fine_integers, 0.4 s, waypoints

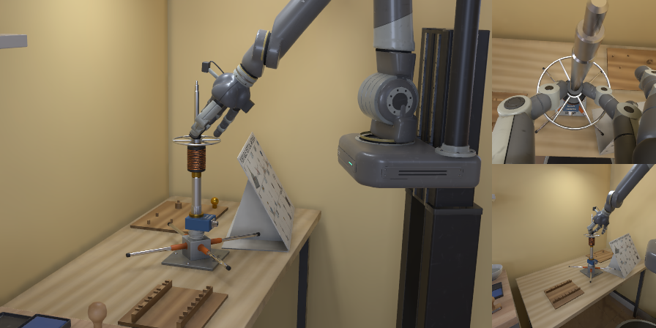R 525 -93 357, 60 -24 -76, -36 -93 1, 16, tips 0 -20 175, 30 94 176, 0 20 178, -30 95 176. Base. Camera 543 1617 656, -8 -97 -22, -100 8 2
52499,-9285,35667,27854,-5096,10218,1621,0,-1976,17469,3034,9393,17599,0,1976,17784,-3034,9501,17647,0,0,0

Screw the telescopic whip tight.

52502,-9336,35660,26561,-7913,9740,214,0,401,16392,3034,9502,17596,0,-2023,15483,-3034,9548,17615,-2,0,-3
